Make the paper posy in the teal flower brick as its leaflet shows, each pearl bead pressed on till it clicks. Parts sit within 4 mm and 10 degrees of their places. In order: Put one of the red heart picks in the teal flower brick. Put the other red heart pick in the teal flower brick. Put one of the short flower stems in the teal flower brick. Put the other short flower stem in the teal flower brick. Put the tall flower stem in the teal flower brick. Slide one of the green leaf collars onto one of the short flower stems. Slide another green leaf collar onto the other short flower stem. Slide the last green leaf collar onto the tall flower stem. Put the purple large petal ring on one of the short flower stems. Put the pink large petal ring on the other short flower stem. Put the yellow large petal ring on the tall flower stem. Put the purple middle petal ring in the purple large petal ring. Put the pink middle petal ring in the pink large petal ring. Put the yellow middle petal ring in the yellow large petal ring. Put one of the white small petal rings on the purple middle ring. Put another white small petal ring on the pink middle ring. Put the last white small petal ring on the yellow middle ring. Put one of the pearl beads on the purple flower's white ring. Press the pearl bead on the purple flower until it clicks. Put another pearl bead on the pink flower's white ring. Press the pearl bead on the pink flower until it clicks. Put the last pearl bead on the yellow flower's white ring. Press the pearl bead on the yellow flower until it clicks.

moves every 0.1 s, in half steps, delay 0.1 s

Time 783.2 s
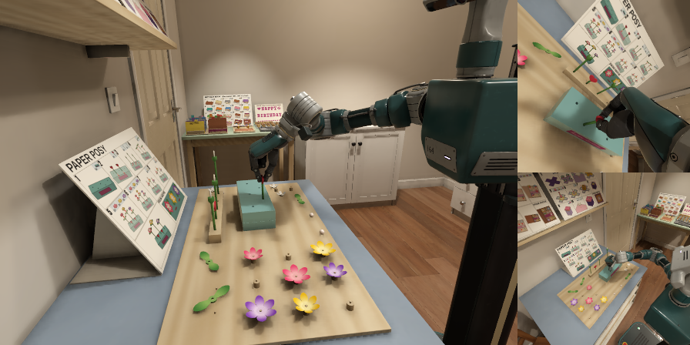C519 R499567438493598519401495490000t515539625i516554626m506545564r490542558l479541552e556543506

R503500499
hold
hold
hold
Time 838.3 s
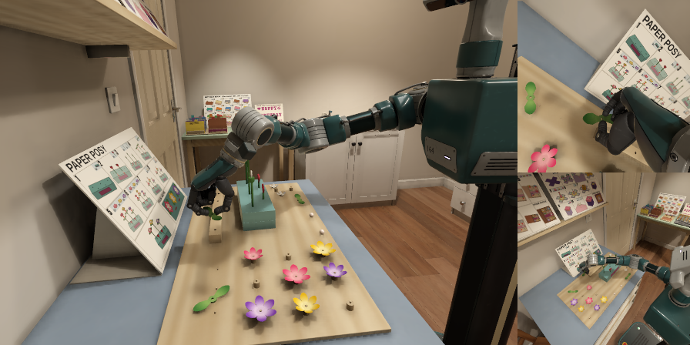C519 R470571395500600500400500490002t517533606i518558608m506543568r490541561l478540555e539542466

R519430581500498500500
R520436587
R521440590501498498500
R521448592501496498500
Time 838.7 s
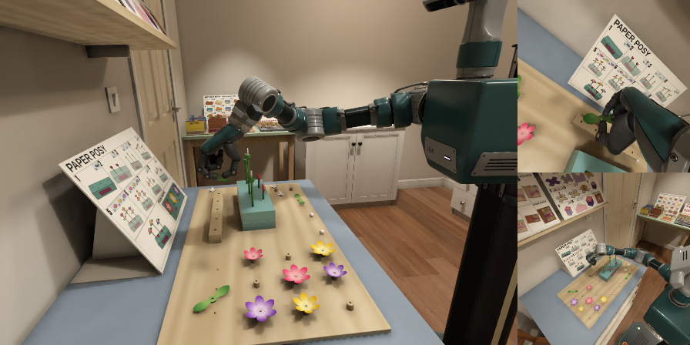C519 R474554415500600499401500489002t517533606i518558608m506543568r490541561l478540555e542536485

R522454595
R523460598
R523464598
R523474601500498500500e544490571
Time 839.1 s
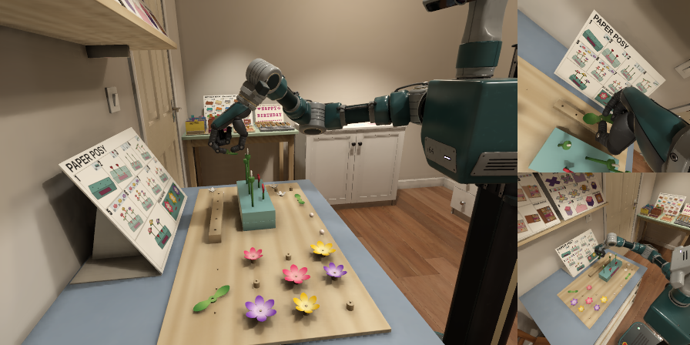C519 R478545436500600500401500487002t517533606i518558608m506543568r490541561l478540555e549534500

R522482602e552492573
R522494602500498500500
R524508596501498498500
R520524580501498498500
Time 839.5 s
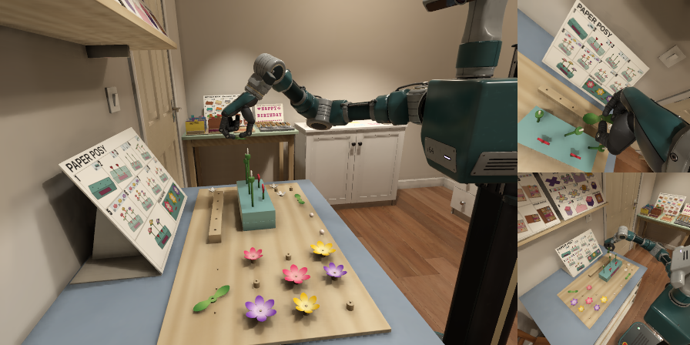C519 R482542458500600500401500486002t517533606i518558608m506543568r490541561l478540555e560534515

R514534562
R511536539502498501500
R508532521
R503518507
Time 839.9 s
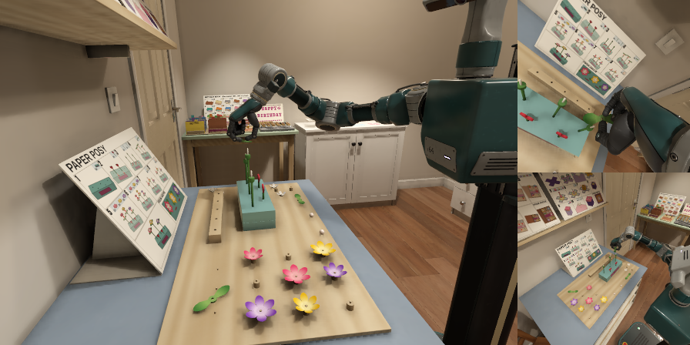C519 R485549470500600500401500484002t517533606i518558608m506543568r490541561l478540555e568537521

R502506501
hold
hold
R503516499499502497500
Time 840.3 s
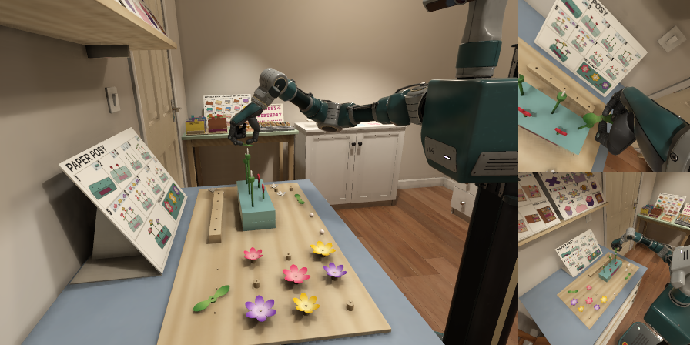C519 R485551471500600500401500484002t517533606i518558608m506543568r490541561l478540555e569538521

R502534501499502495500
R502534501
R502522501
R503514499
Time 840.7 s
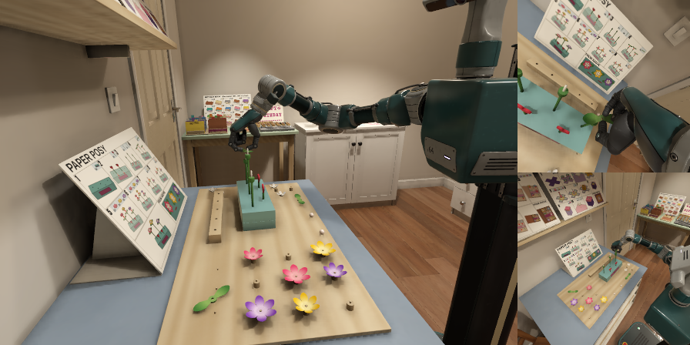C519 R485557472503600499401503485002t517533606i518558608m506543568r490541561l478540555e569539521

R502510497
R502510497
R502512497
R501512498
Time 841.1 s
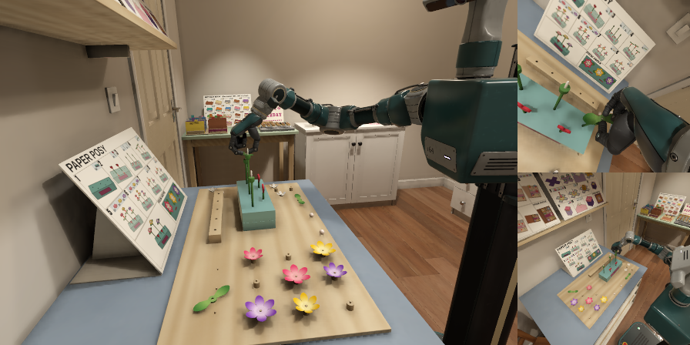C519 R485560472502600499401502485002t517533606i518558608m506543568r490541561l478540555e571541522

R501510498
R501510498
R502510497t500502499i500498499
R504506498t500501500i500499500
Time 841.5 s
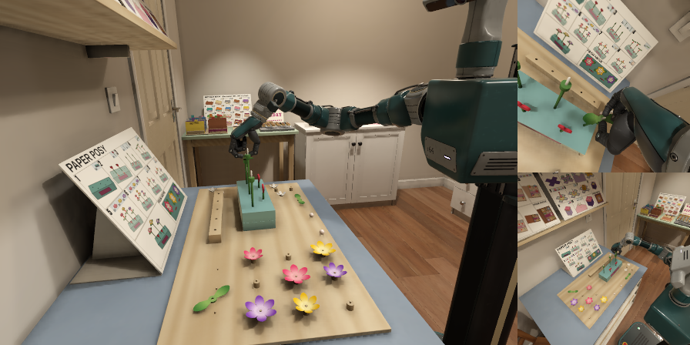C519 R485562472503600499401502485002t517533606i518558608m506543568r490541561l478540555e571542522

Rt500499500i500501500
Rt500498500i500502500
Rt500497500i500503500
Rt500496500i499506500m500500502r500500502l500500502
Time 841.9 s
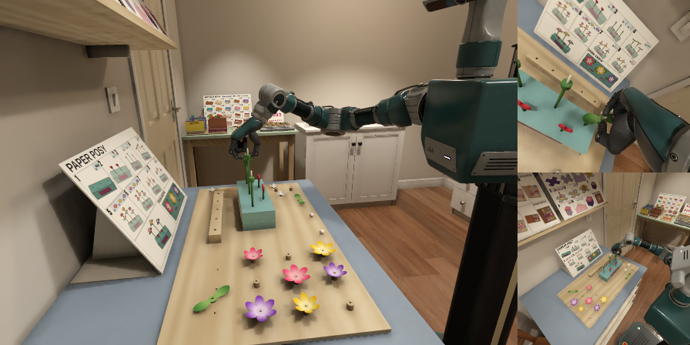C519 R485563472503600499401502485004t517532606i518560608m506543568r490541561l478540555e571542522

Rt500498500m500500504r500499503l500499503
Rm500500504
Rm500500503r500500502
Rm500500502r500500502l501500501
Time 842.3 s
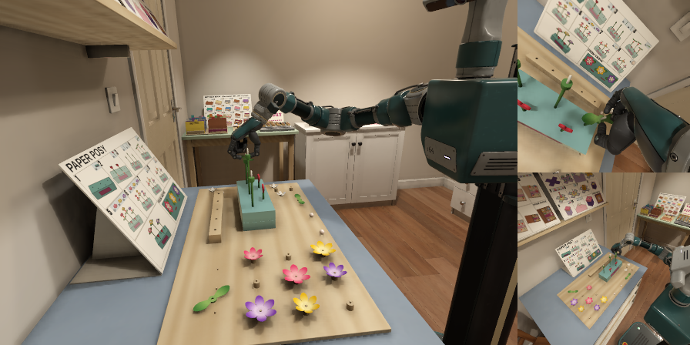C519 R485563472503600499401502485009t517530606i517565608m506543573r490541565l479539559e571542522

hold
hold
R501484498l500500501
R502466497t500499500
R509452496
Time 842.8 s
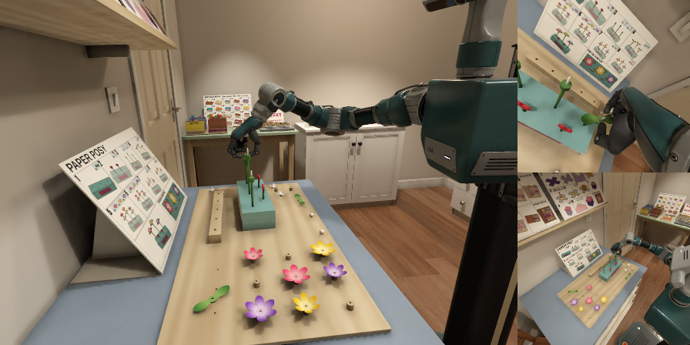C519 R485561472503600499401502485010t517529606i517565608m506543574r490540565l479539559e571542522

R522450495
R551462489
R579478485e538488530
R596502483500502500500e556494539
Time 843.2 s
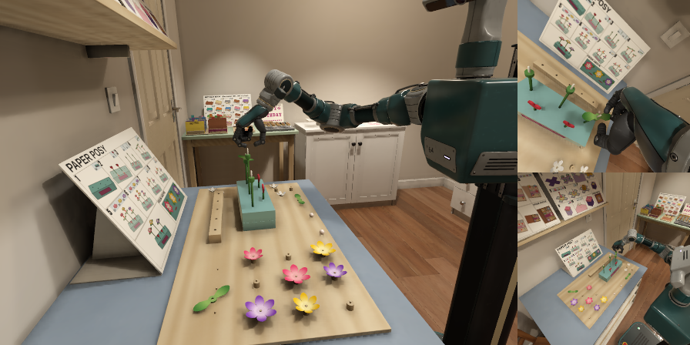C519 R495552470502600500401502485010t517529606i517565608m506543574r490540566l479539560e574538525

R599524483
R593546481500500500500
R586560482
R578572484500500500500
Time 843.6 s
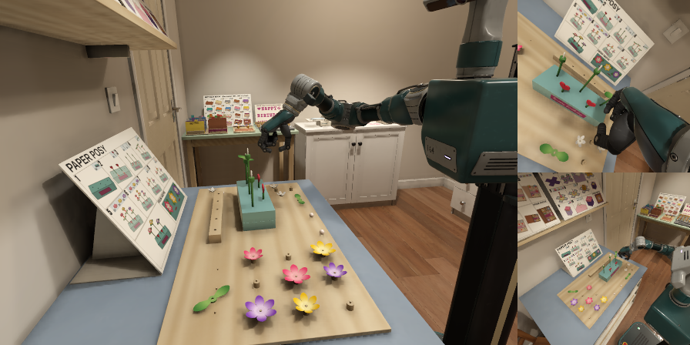C519 R514560467501600500401501486010t517529606i517565608m506543574r490540566l479539560e587539532

R568580485
R556586489
R543586491500502500500
R532580494
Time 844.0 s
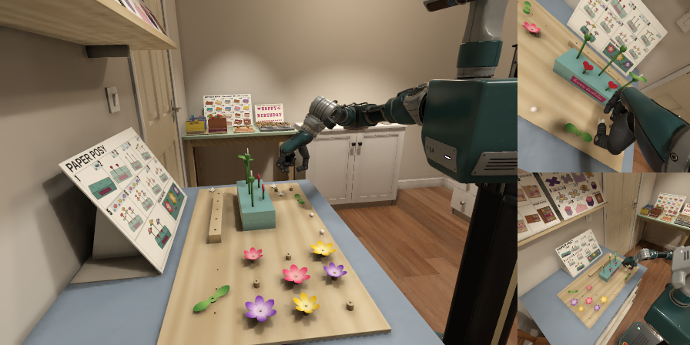C519 R526578465501600500401501487010t517529606i517565608m506543574r490540566l479539560e598541535

R522570495
R512554496502500501500
R508540495
R504522498
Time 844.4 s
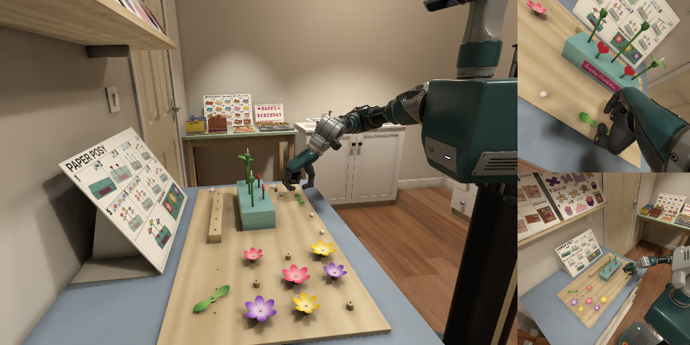C519 R529590464500600500401500487010t517529606i517565608m506543574r490540566l479539560e602544535

hold
hold
hold
R503508499
R504518500
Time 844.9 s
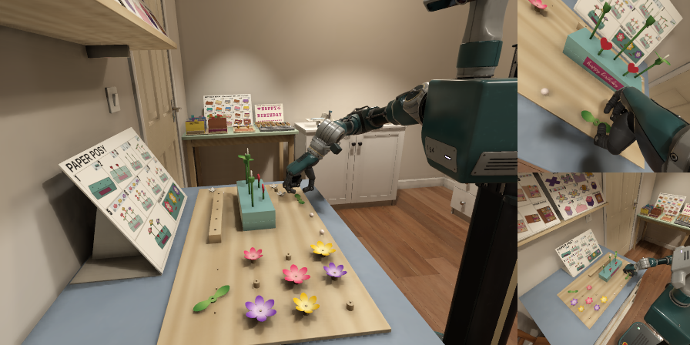C519 R529592464500600500401500487010t517529606i517565608m506543574r490540566l479539560e602545535

R504522500499500502500
R501520498
R501516498
R502512497
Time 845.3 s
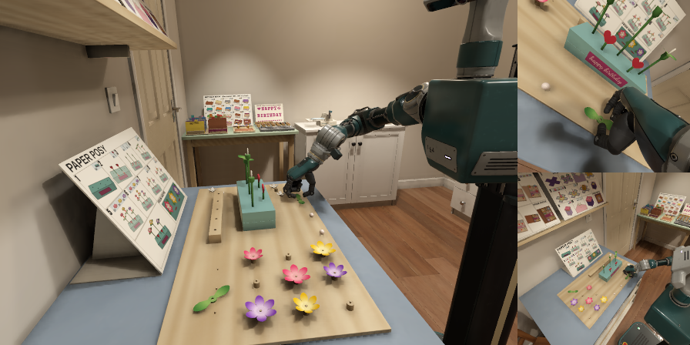C519 R529596465500600500401500487010t517529606i517565608m506543574r490540566l479539560e604545535

R502510497
R501508498
R501504498
hold
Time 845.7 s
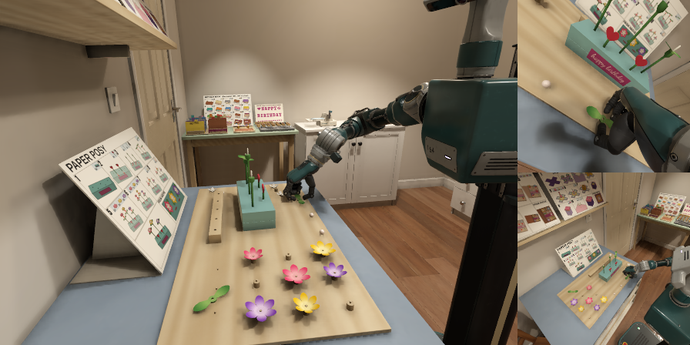C519 R529598464500600500401500487010t517529606i517565608m506543574r490540566l479539560e604546535

Rt500503500i500497500
Rt500505500i500495500
Ri501495500
Ri501495500
Ri501495500
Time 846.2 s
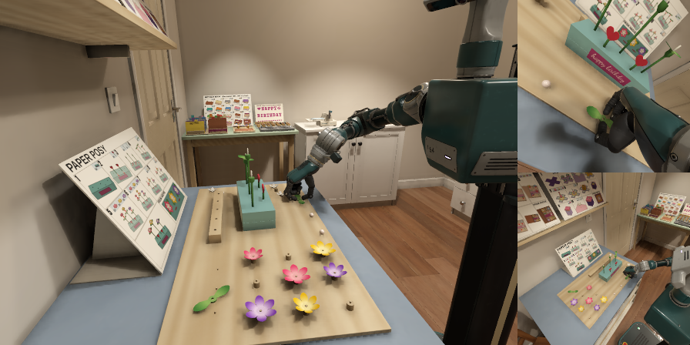C519 R529598464500600500401500487004t517533607i518560608m506543574r490540566l479539560e604546535

Rt500497500i500499500
Rt500500498i500498498m500500499r500500499l500500498
Rm500500497r500500497
Rt500503499i500497499l500500497
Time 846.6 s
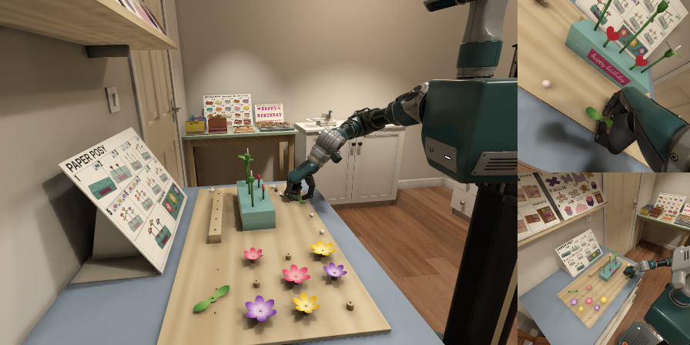C519 R529598464500600500401500487004t517532606i518558608m506543574r490540565l479539559e604546535

Rm500500497r500500497
Rm500500497r500501498l500501498
hold
hold
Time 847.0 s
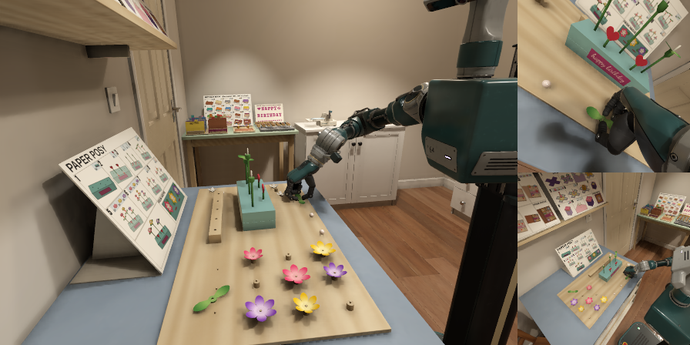C519 R529598464500600500401500487003t517533607i518559608m507543570r490541562l478540556e604546535

R501490498
R501480498
R502470497500498500500
R500462496500494500500
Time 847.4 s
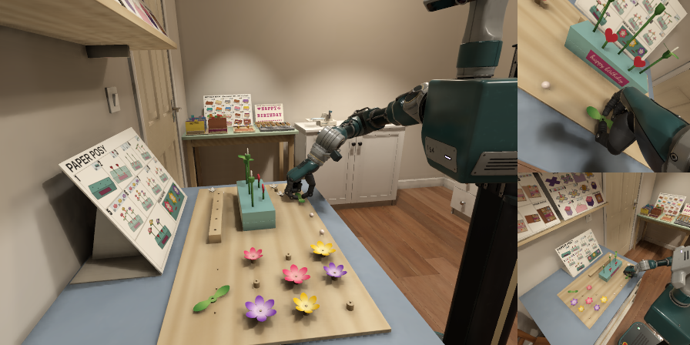C519 R529596465500600500401500487003t517533607i518559608m507543568r491541561l478540556e604545535

R495446492502490501500e491472507
R491432488500484500500e486474503
R482418480500482500500e472484497
R474410470500482500500
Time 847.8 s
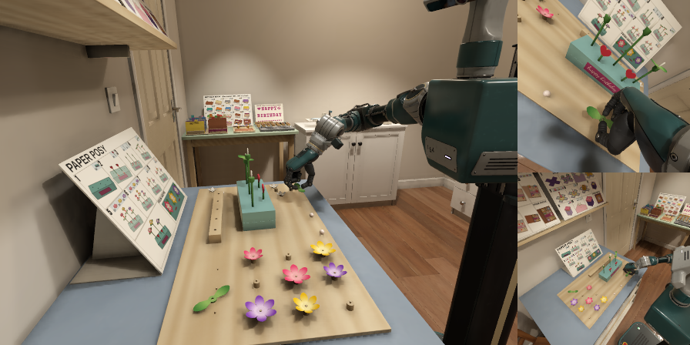C519 R528584463500600500402500478003t517533606i518559608m507543568r491541561l478540556e600541536

R463408461500482500500
R456416453501480498500
R449426446501480498500
R443434440500482500500
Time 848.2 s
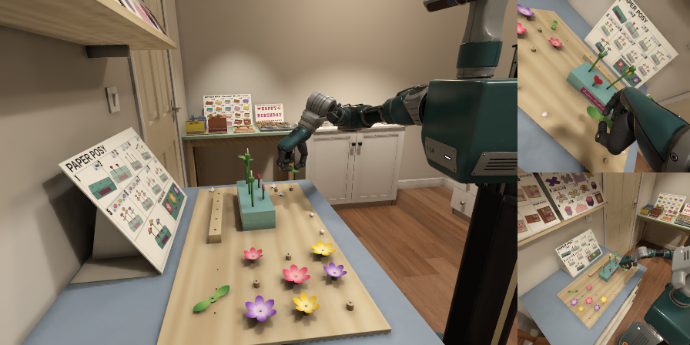C519 R520565455500600500406500465003t517533606i518559608m507543568r491541561l478540556e582542529

R439442435499482502500
R436452431499482502500
R435462430500482500500
R434472432500482500500
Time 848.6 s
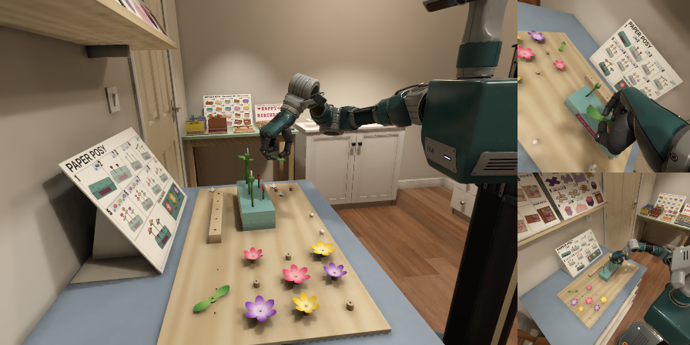C519 R506554441500600500412500453003t517533606i518559608m507543568r491541561l478540556e563541515

R441484439499482502500
R452494448501482503500
R464502462501486503500
R475506471499490502500
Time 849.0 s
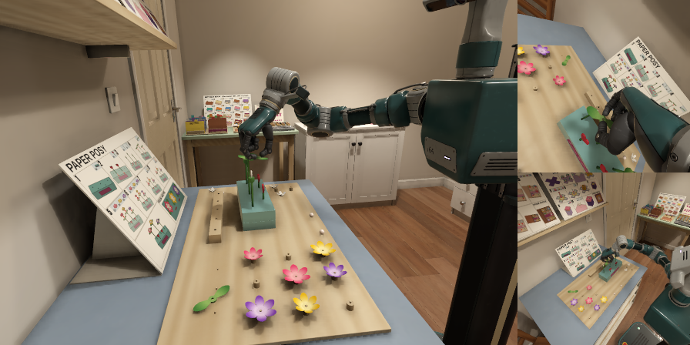C519 R495551430501600500418501442003t517533606i518559608m507543568r491541561l478540556e555540506

R489506484
hold
hold
hold
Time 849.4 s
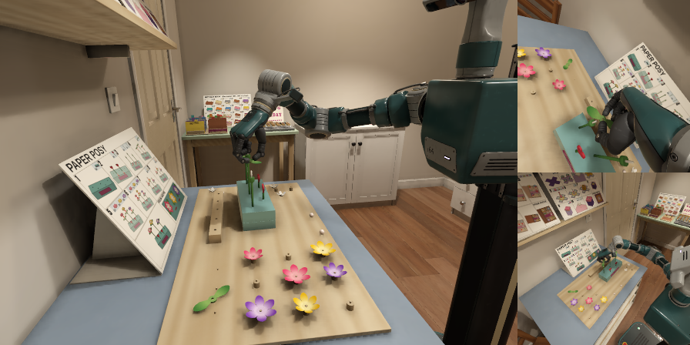C519 R491552426500600500421500439003t517533606i518559608m507543568r491541561l478540556e552540503

R501512498498500503500
R499524497495502504500e512510512
R501526498e511512509
R502516497
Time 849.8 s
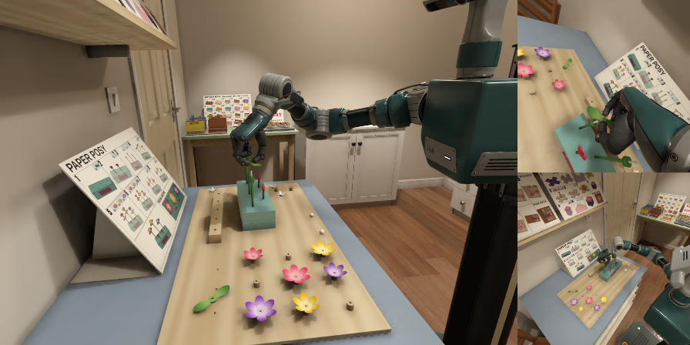C519 R491555426498600498420498440003t517533606i518559608m507543568r491541561l478540556e554542504

R503512495
R502512497
R501512498
R501512498
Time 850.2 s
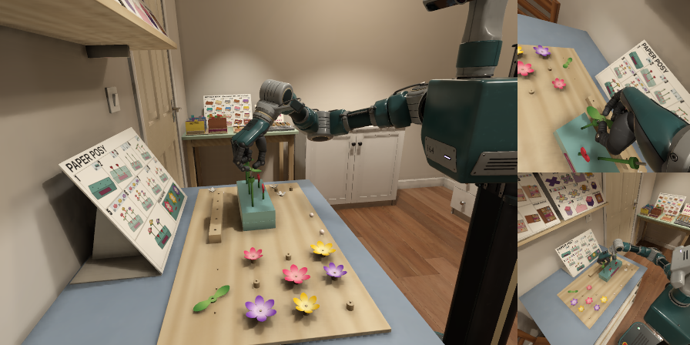C519 R491558426498600498420497440003t517533606i518559608m507543568r491541561l478540556e554543504

R503512499
R503512499
R501512498
R502510497t500501499i501497498
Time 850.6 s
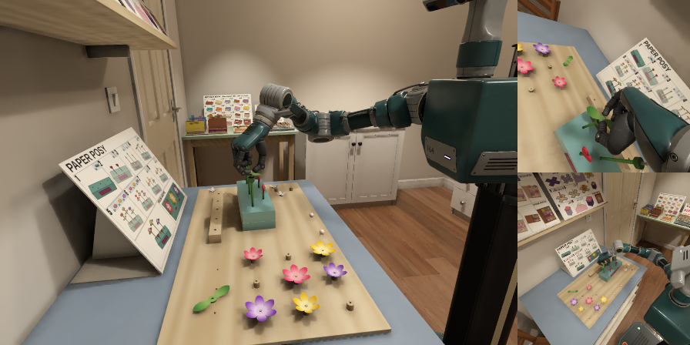C519 R491561426498600498420497440003t517533606i518559608m507543568r491541561l478540556e555545505

R502506497t500501500i500499500
Rt500499500i500501500
Rt500498500i500502500
Rt500497500i500503500
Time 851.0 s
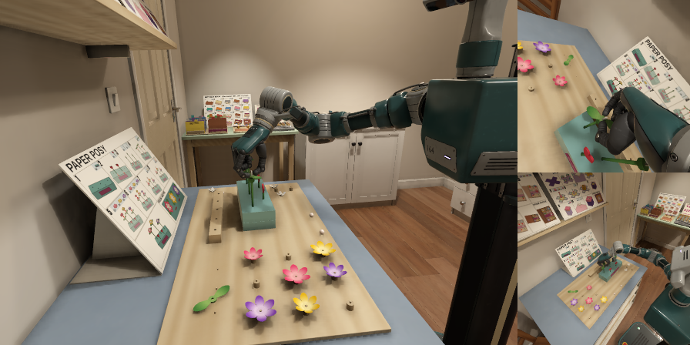C519 R491562426498600498420497440004t517532607i518559608m507543568r491541561l478540556e555545505

Rt500497500i499505500m500500503r500500502l500500501
Rm500500504r500499503l501499503
Rm500500504
Rm500500503r499500502l500499502
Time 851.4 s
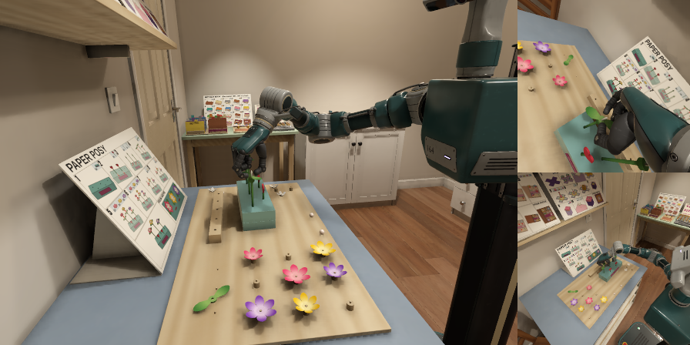C519 R491562426498600498420497440010t517529606i517564608m507543572r491541564l479540558e555545505

Rr499500502l500500501
Rr500500502l500500501
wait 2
R501482498
R502466497t500499500i500501499
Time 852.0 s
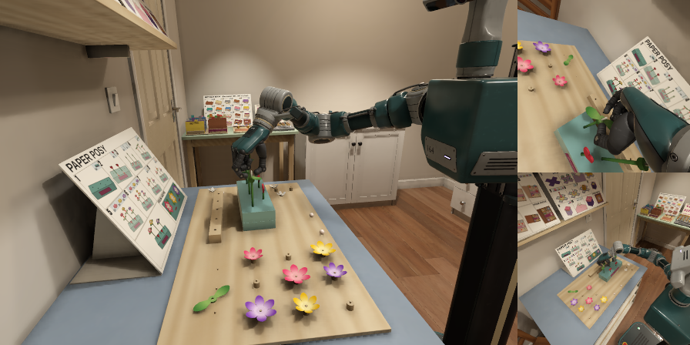C519 R491562426498600498420497440010t517529606i517565608m507543574r490540566l479539559e555545505

R499458483500502500500
R494464464499508497500
R485482435499516497500
R480506413498524499500
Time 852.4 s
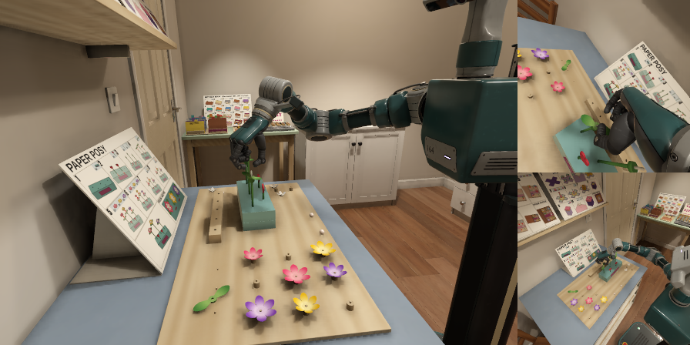C519 R490555423499600497419498442011t517528606i517566607m507543574r490540566l479539559e552542501

R478526400497530498500
R478536400497532498500
R480542402497532498500
R480546402497532498500e476512408
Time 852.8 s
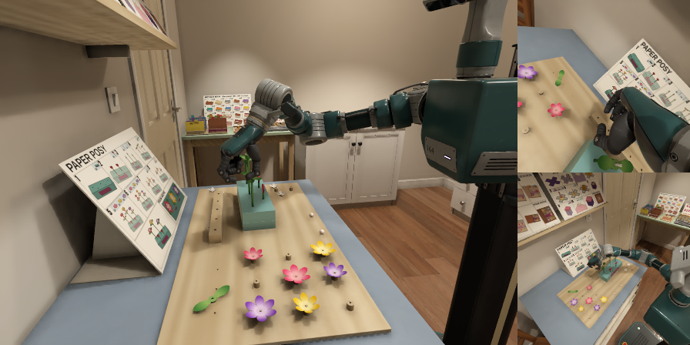C519 R485560401501600495408499462011t517528606i517566607m507543574r490540566l479539559e542543480

R479550403496532500500e481512407
R480552406497532501500e488512404
R481556407497530501500e494514401
R481558407496530500500e496502402
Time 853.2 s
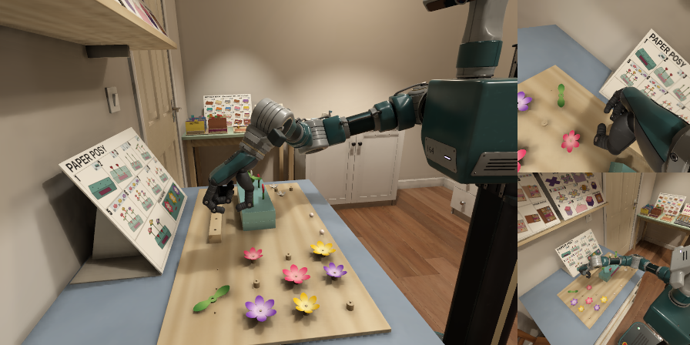C519 R480571381501600492401499484011t517528606i517566607m507543574r490540566l479539559e539546459

R481562411496532500500e496478406
R481560419495532501500e497466407
R486556431495532501500e504468412
R489550444495530501500e510476417
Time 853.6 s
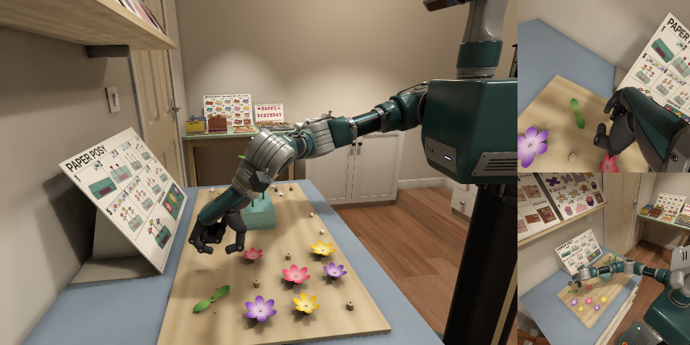C519 R476582364500599489400500504011t517528606i517566607m507543574r490540566l479539559e539542444

R490540462496526502500e515490429
R494530475497518501500
R499516490498510499500
R501504498
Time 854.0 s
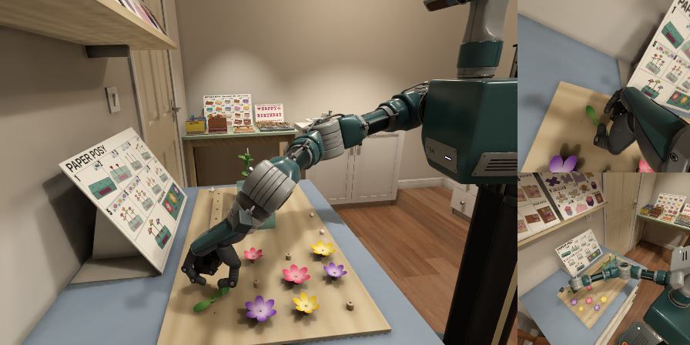C519 R474592355497599487403501523011t517528606i517566607m507543574r490540566l479539559e542539429

hold
hold
hold
hold
R502500504
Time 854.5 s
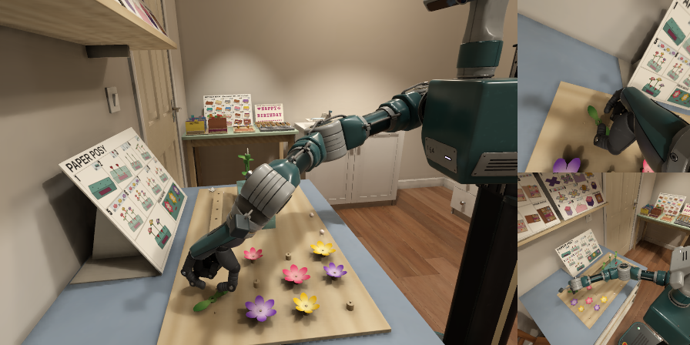C519 R474592355497599487403501524011t517528606i517566607m507543574r490540566l479539559e542539428

hold
hold
hold
R503508499501500503500
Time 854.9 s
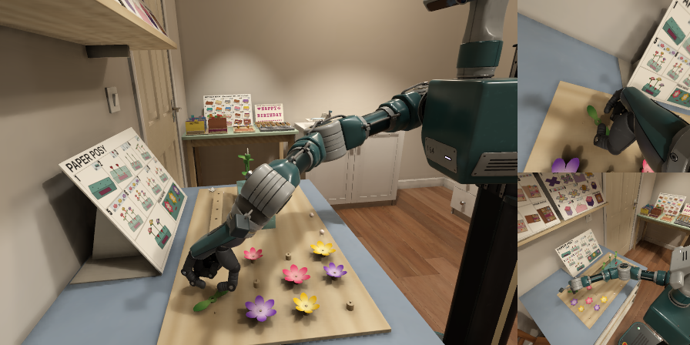C519 R474592355497599487403501524011t517528606i517566607m507543574r490540566l479539559e542540429

R501516498
R501520498
R502516501
R502514501
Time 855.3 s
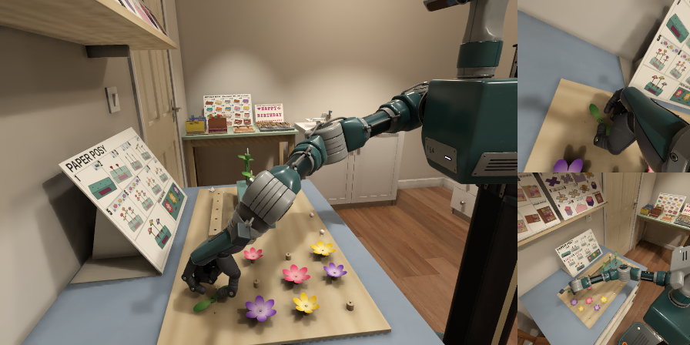C519 R474596355496599487403500523011t517528606i517566607m507543574r490540566l479539559e542542428

R502512501
R502510501
R502506501
hold
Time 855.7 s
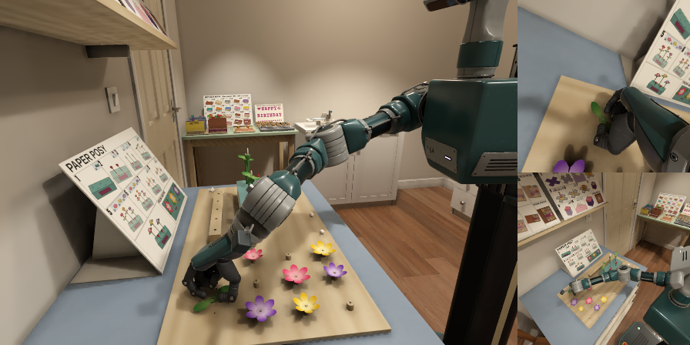C519 R474598355496599487403500524011t517528606i517566607m507543574r490540566l479539559e543543428

R503500499
Rt500503500i500498500
Rt500505500i500496500
Ri500496500
Ri500495500
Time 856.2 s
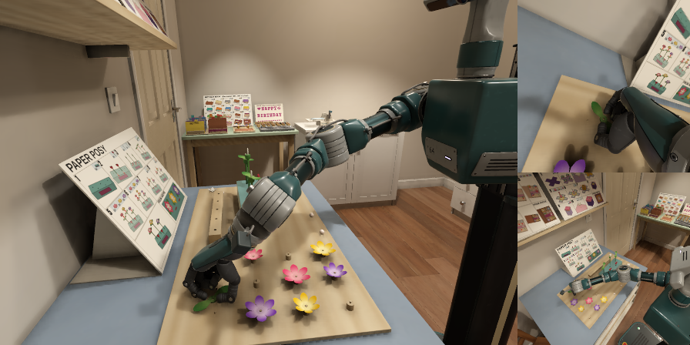C519 R474598355496599487403500524006t517532606i518562608m507543574r490540566l479539559e543543427

Rt500502500i500495500
Ri500495500
Ri500500501
Rt500500499i500498499m500500499r500500499l500500499
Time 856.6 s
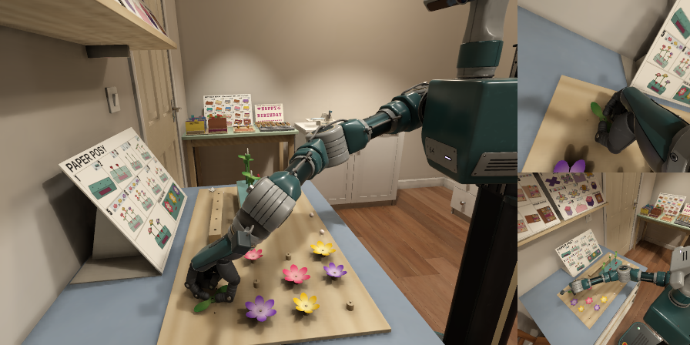C519 R474598355496599487403499524003t517533607i518559608m507543574r490540566l479539559e543543427

Rm500500498r500500497l500500498
Rt501502499i501497499m500500497l501500497
Rm500500497r500500497
Rm500500497l500501498
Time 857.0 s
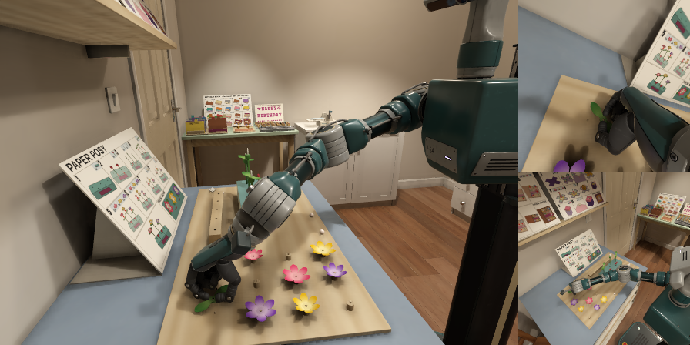C519 R474598355496599487403499524003t518533606i519559608m507543571r490540563l479539557e543543427

Rt500502499r500501498
R502498501m500501498
R502490501
R502478501500498500500
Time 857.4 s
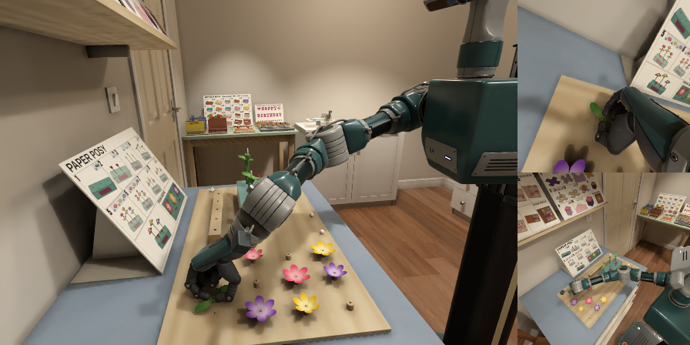C519 R474598355496599487403500524003t518533606i519559608m507544568r490541561l478540556e543543428

R502468504500496500500
R504462509500494500500
R505452522500484500500
R507440535500472500500e476472574
